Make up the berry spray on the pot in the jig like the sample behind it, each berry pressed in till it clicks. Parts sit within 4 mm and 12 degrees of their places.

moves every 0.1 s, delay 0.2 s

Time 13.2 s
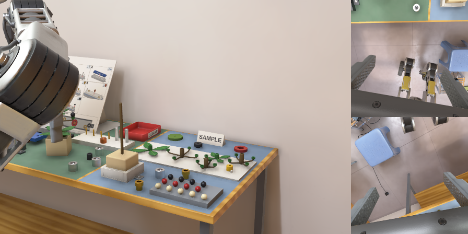C516 R436567452500600500427500568110e458528385 L404553541500600500573500432110e344524510

hold
B503500502
B511500506
B522500511
B533500517
B543501522
B551502526
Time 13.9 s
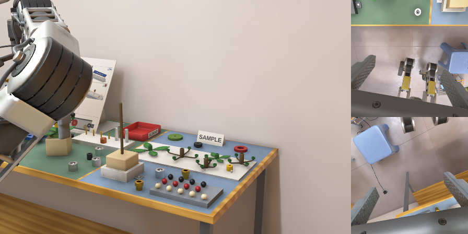C516 R442567463500600500424500565110e465528394 L407553550500600500576500435110e347524516

B558502529
B563502532
B566502534
L499500501 B567502535
B567502535
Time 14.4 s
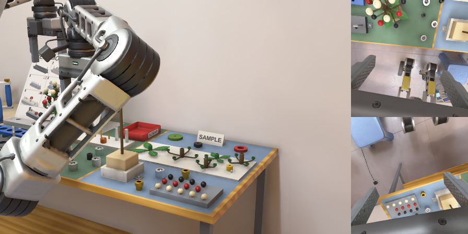C516 R456567494500600500418500557110e487528431 L411553577500600500582500443110e356524538

B564502533
B559502531
L500500499 B553501528
B546501524
B537501519
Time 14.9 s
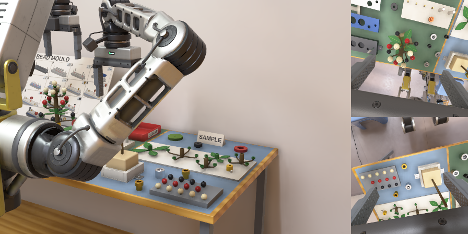C516 R468567534500600500411500546110e506528472 L413553611500600500589500454110e363524563

B527500513
L500499499 B516500508
hold
hold
hold
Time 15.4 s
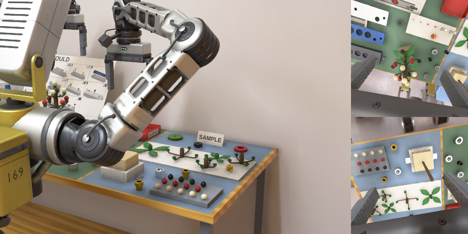C516 R471567546500600500409500542110e512528488 L413553620500600500591500457110e365524573

hold
hold
hold
R500500500500523500500
R500500500500546500500
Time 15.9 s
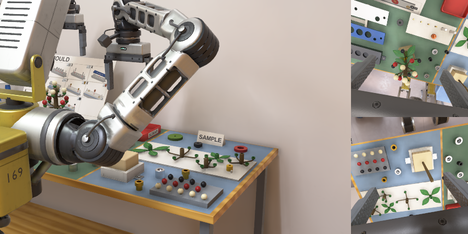C516 R471567545500600500411500546110e512528488 L413553620500600500590500457110e365524573

R500500500500555500500
R500500500500556500500e497497497
R500500500500556500500e501501501
R500500500500556500500e501501500
R500500500500556500500e500500499
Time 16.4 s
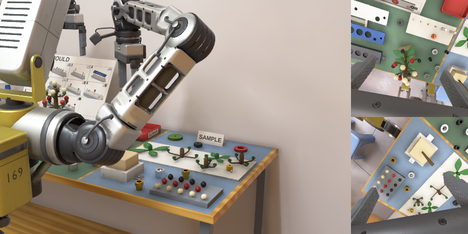C516 R471567545500600500482500598110e510525486 L413553620500600500590500457110e365524573

R501501502501553500464e502502501
R504507514503537503500
R508514527506520505500
R512519538509513506500
R513521543511512506500
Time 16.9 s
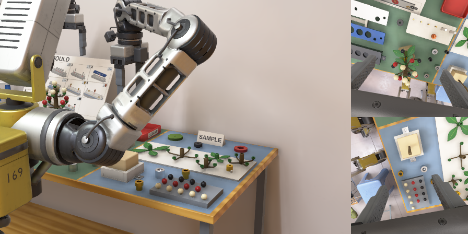C516 R472570551497600505556498583074e511527488 L413553620500600500590500457110e365524573

R513522545512512506500
R514522546512513506500
R514522546512513507500e505509512
R514522546512513507500
R514522546512513506500
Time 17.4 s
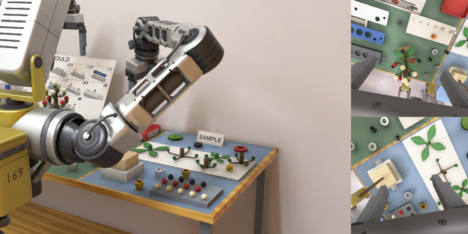C516 R480582575489596526574490566074e515533494 L413553620500600500590500457110e365524573

R515522545512513506500
R515521545512513507500
R515521546512513507500
R515521546512513506500e498510521
R515521546512512506500
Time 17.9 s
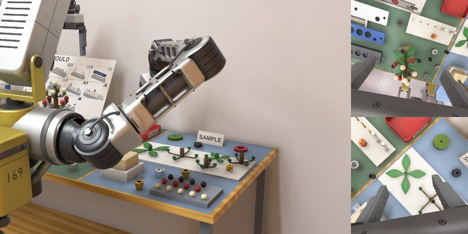C516 R488594599487586549589489543074e517540504 L413553620500600500590500457110e365524573

R515520545512512506500e500519523
R515521545512513507500e499522524
R515520545512513507500e495520526
R516521545512513506500e494523527
R515524543511513506500e493527527
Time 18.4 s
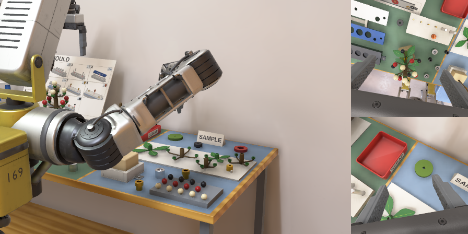C516 R497606625492571570598495517074e516549517 L413553620500600500590500457110e365524573

R513528538510511505500e493530525
R509530525507507503500e495527518
R504530512504503502500e500525509
R501519504e501515504
Re501505501
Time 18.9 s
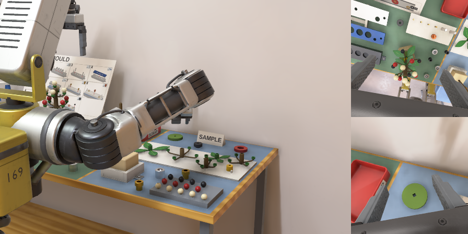C516 R502620639498562578600500503074e514564528 L413553620500600500591500457110e365524573

hold
hold
hold
R500511500
R500520499
R500522499e501514503
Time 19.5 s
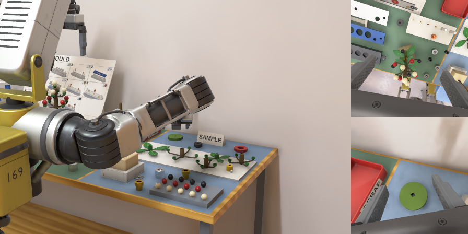C516 R502622639498561579600500503074e514566528 L413553620500600500590500457110e365523573

R500516500e502515502
R500509500e502511501
R500503500
hold
hold
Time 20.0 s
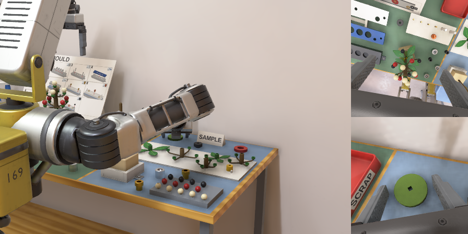C516 R502630639498562579600500503074e515572529 L413553620500600500590500457110e365524573

hold
R500500500500501500476
hold
hold
hold
R500490499
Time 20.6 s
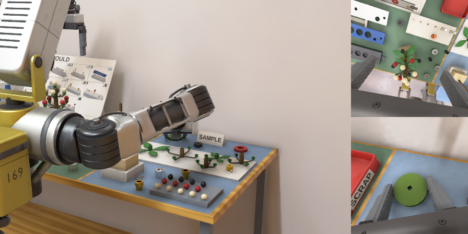C516 R502631639498562579600500502055e515571529 L413553620500600500590500457110e365524573

R499474497500500500493
R497462488500500500504
R493462473
R490464462
R489466458e515474464
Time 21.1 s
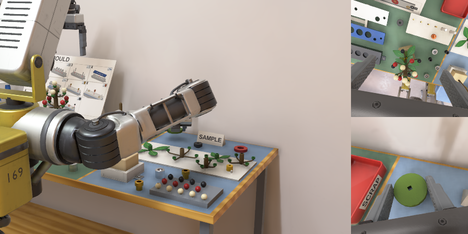C516 R501617633499562579600500502054e518563522 L413553620500600500590500457110e365524573

R489467457e513477463
R488467457e512481462
R489470460e509485466
R491475467e506489472
R494483477e504493480
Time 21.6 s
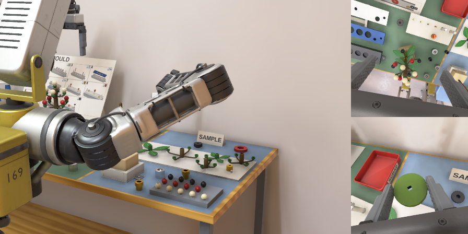C516 R495600613499561579600500502054e525552503 L413553620500600500590500457110e365524573

hold
R499499498
hold
R500500500
R500498500 L500498500
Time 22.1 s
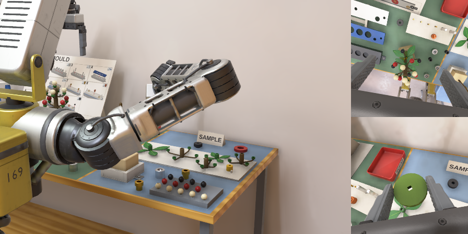C516 R493595605498562579600500502054e526550498 L413553620500600500590500457110e365524573

R500493500e500493500 L500493500e500494500
R500485500e500485500 L500486500e500486500
R500479500e500480500 L500479500e501480500
R500474500e500478499 L500474500e503479500
R500475500e500477499 L501475500e503479500
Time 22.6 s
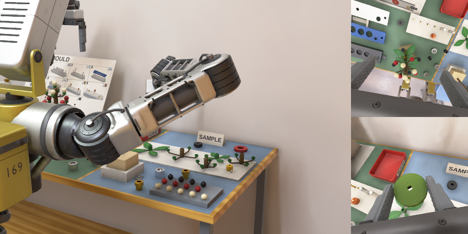C516 R493587605498562579600500502054e526545498 L413546620500600500591500458110e365518573

R500476500e500478499 L500477500e502479500
R500479500e500479500 L500479500e500479500
R500480500e500479500 L500480500e499479500
R501481500e500479500 L500480500e499479500
R500480500e500480500 L500480500e499479500
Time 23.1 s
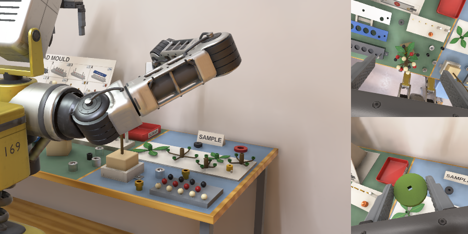C516 R493576605498562579600500502054e526533497 L413535620500600500590500457110e366507573

R500479500e500479500 L500479500e500479500
R500480500e500479500 L500480500e500479500
R500484500e501481501 L500484500e497479500
R500491500e501487501 L500491500e496484500
R500497500
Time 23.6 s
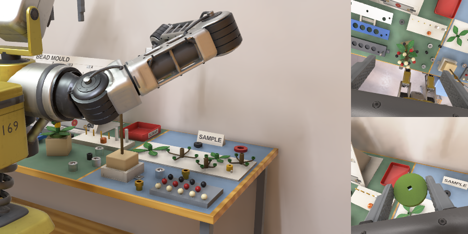C516 R493566605498562579600500502054e526522497 L413524620500600500590500457110e366496573

hold
hold
hold
hold
B498500495
B493500482
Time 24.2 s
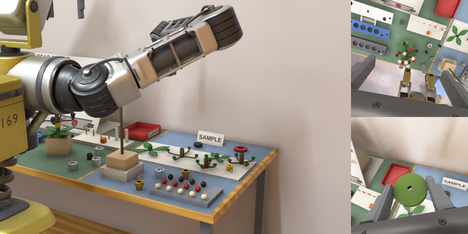C516 R493565605498562579600500502054e526521498 L413524620500600500590500457110e365494573

L501499499 B487500465
R501499498 B482501449
B479501439
B477501436
R500500499 L500500500 B479501440
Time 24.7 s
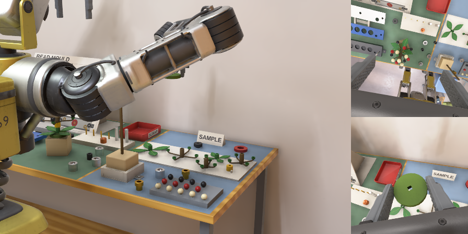C516 R503565588508562578600500490054e522521474 L426524613500600500585500447110e374494571

B482501450
R500500501 B488501465
R499500502 B494501483
hold
R499500503 L499501502
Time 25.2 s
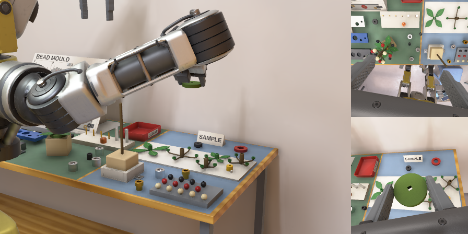C516 R515565560522561576596500472054e514521448 L443523599500600500574500433110e383494568

R500500501
hold
L500499499
hold
hold
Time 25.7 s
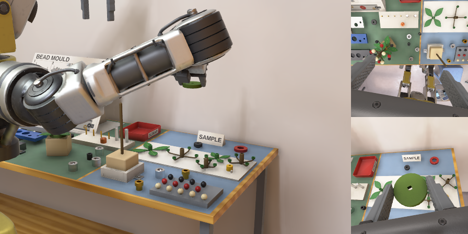C516 R514565561522562576596500472054e514521449 L443524599500600500574500433110e383494568

R494501499500494500500 L500500500
R487503499500488500500
R482504498500484500500
R480505498500483500500
R480505498500482500500
